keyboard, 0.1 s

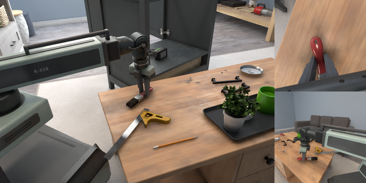R 9 549 885, 6 100 8, 81 -1 -59, 23. Camera 994, -2 52 85, 100 5 0

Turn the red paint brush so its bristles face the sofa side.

> r11 x10
